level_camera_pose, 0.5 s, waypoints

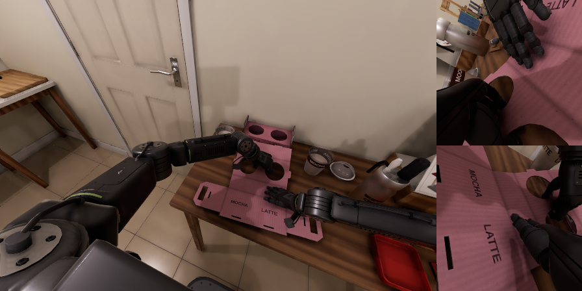R 221 593 248, 5 99 -14, -34 15 93, 28, tips 47 87 62, 23 120 81, 4 135 78, -15 124 78, -34 104 70. L 186 580 426, 13 94 32, -92 0 38, 5, tips 14 -26 91, 15 -50 91, 5 -37 55, -8 -35 49, -18 -35 44. Base. Head 22 45. Camera 599, 0 71 70, 100 0 0
R555648312505599486466515593028t500500500i500500500m500500500r500500500l500500500 L546645356513594532408500538005t500500500i500500500m500500500r500500500l500500500 B500500500 E500500

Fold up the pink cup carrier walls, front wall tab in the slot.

R556651311506599484467517593013t499499500m499491511r499498504 L546641354524577559408500538006t501500499i500499500m500501506r500501505l500502504
